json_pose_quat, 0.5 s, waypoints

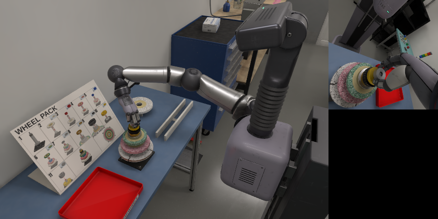R 511 -32 201, 0 0 -100, -85 53 0, 24, tips 12 22 104, 20 58 105, 5 58 105, -9 36 47. Base. Camera 49 566 806, 38 -71 -59, -88 -47 0
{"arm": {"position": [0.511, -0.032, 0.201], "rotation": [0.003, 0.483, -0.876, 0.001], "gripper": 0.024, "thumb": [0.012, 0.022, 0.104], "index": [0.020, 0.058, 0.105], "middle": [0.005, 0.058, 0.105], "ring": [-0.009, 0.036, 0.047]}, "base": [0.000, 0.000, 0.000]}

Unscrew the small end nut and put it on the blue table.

{"arm": {"rotation": [0.004, 0.121, -0.993, 0.001], "gripper": 0.037, "thumb": [0.012, 0.014, 0.104], "index": [0.020, 0.065, 0.105], "middle": [0.005, 0.064, 0.105], "ring": [-0.009, 0.034, 0.052]}}
